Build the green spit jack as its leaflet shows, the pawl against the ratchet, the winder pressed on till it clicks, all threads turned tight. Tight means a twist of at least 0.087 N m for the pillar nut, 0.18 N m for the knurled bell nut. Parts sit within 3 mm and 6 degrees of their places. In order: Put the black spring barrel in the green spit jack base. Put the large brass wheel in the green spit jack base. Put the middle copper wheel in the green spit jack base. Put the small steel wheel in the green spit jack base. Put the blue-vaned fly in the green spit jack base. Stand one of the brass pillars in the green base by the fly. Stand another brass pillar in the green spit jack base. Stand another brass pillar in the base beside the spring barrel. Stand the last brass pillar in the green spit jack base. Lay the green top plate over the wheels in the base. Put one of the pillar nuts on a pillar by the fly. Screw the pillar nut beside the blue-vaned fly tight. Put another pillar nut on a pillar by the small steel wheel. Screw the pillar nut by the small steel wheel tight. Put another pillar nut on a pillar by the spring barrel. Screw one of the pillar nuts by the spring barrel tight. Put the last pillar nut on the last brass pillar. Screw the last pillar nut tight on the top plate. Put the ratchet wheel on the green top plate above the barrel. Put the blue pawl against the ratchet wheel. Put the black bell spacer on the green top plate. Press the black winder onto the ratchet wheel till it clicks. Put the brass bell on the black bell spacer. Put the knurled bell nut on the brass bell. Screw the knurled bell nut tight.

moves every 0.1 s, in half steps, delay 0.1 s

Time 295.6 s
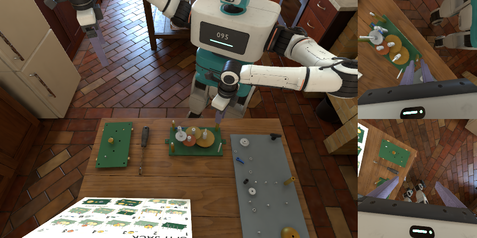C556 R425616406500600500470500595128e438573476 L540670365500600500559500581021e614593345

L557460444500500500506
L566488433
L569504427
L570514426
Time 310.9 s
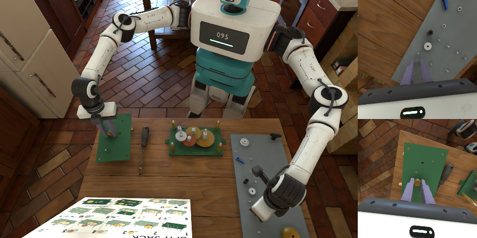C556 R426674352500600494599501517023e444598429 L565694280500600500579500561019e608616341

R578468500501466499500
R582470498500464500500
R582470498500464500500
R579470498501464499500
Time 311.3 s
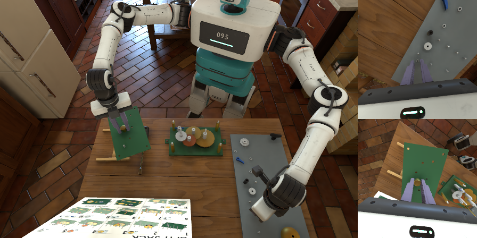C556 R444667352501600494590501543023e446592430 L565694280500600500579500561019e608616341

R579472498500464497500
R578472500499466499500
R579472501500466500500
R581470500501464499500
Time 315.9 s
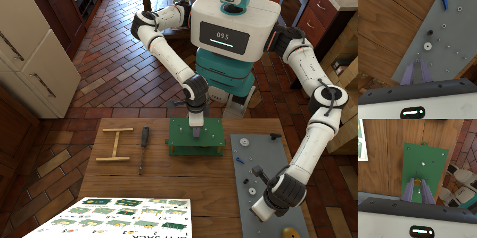C556 R513675351505600500503500600023e468594412 L565694280500600500579500561019e608616341

R501508501
R500506503
hold
hold
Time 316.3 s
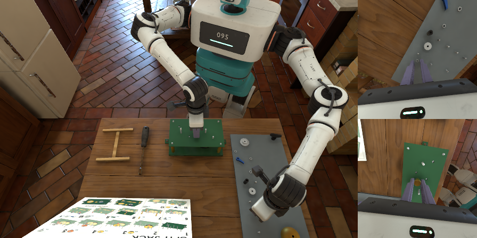C556 R513677351505600500503500600023e468595412 L565694280500600500579500561019e608616341

hold
R500500500 L500512500
R500502500 L500524500
L499528501
L499524501500502500500
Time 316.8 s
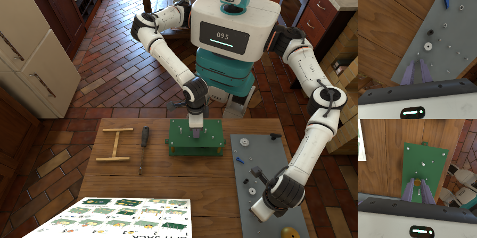C556 R513678351505600500503500600023e468595412 L565697280500600500579500561019e607618341

L500514500
hold
hold
R500500500500500500517 L500500500500500500481
hold
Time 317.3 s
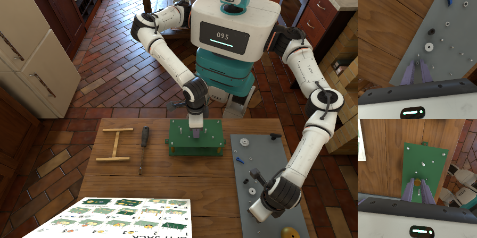C556 R513678351505600500503500600023e468595412 L564700280500600500580500561019e607619341

hold
hold
hold
hold
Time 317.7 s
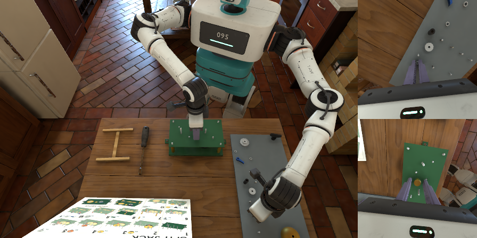C556 R513678351505600500503500600040e468595412 L564700280500600500580500561009e607619341

R500498500 L500498500
R500490500 L500488500
R500476500 L500474500
R499454501 L496452504
R496434504 L490432510
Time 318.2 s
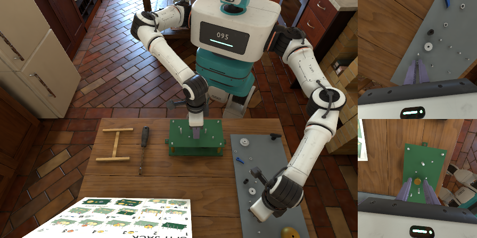C556 R513672351505600500503500600040e468593413 L564694280500600500580500560009e608616341

R481420512e491458523 L478422527
R464416521e480454534 L465424545
R447430535 L450442560e504458504
R431448544 L440464570
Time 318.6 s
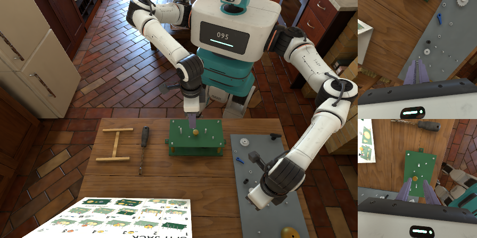C556 R506655356505600499503501600040e463584420 L557678289500600499580501561009e611607342

R420464550501500501500 L435478577
R416476551 L432482580
R414482553501500501500 L431484581
R413480554e450494566 L431484581
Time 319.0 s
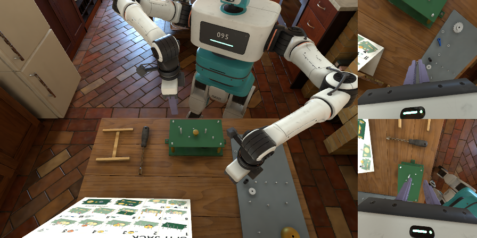C556 R488649367505600499503501600040e449582434 L542674306500600499580500561009e608603342

R413480554503500503500e457494567 L432484580
R414480553e458500566 L434484581
R414482553e461506566 L432486580
R413480554500500503500e465508567 L432486580
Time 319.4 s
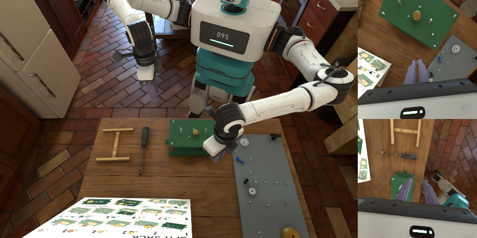C556 R468644379504600500503500600040e439581449 L527670324500600499580500561009e599600343

R413480554e469510566 L432484580
R413480554e474510562 L432482580
R416482554503500503500e479512559 L432484580
R414482553e484512555 L432486580
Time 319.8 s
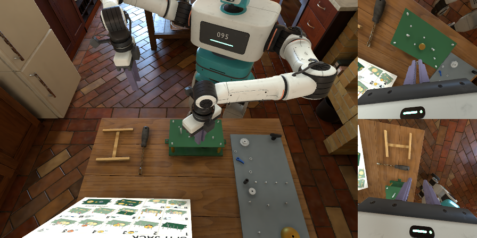C556 R449640391503600499502501600040e433584464 L512667342500600500580500561009e586597346

R414480553 L432484580
R413480554 L432484577
R413480554500500503500 L435492574
R414480553 L442500567
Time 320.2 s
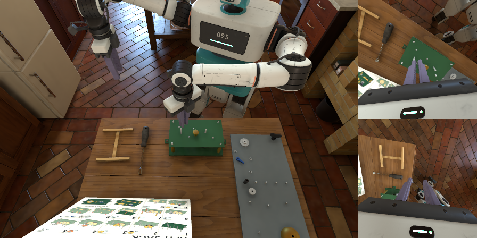C556 R430636403502600499502501600040e429588475 L497664359500600500580500561009e571595353

R416480551501500504500 L454526556
R420482550e500504528 L467550541e463516516
R432486541 L481554521
R446492533 L493544507
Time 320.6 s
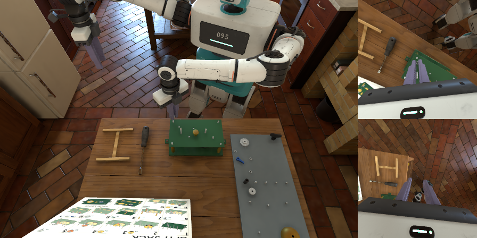C556 R412632413501600499502500600040e429590482 L489672368500600500580500561009e563598357

R469510519 L499530501
R487524507 L500514500
R496520501
R500510500 L501502499
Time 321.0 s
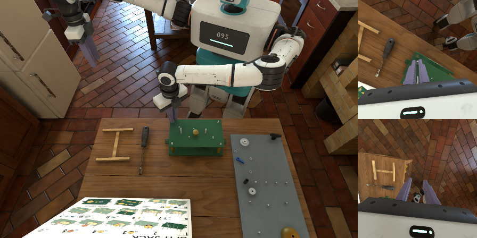C556 R408635416500600500502500600040e428593484 L489677369500600500580500561009e562600356

R500504500
R500502500
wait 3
L500502500
L499506501
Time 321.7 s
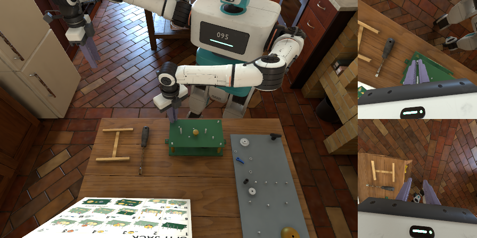C556 R408635416500600500502500600040e428593484 L489677368500600500580500561009e563600356

L500510500
L500510500
L500508500
L500506500
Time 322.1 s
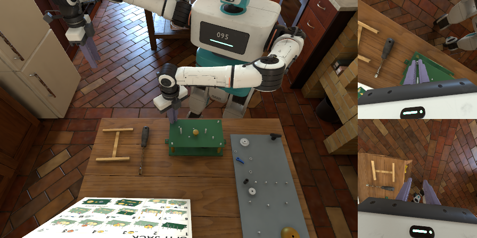C556 R408635416500600500502500600040e428593484 L489679369500600500580500561009e562601356

L500506500
hold
hold
L500500500500542500500
